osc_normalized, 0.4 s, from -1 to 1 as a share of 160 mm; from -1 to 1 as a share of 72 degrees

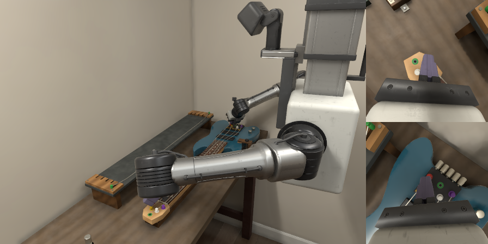R 442 -588 971, 44 -51 -74, -76 -65 0, 0. L 518 256 972, 52 42 -74, 62 -78 0, 0. Base. Camera 41 924 1619, 40 -83 -39, -91 -42 -4

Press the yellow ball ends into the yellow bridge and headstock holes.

[-0.017, 0.005, -0.064, 0.000, 0.000, 0.000, 0.99, -0.016, 0.006, -0.067, 0.000, 0.000, 0.000, 0.99, 0.000, 0.000, 0.000]
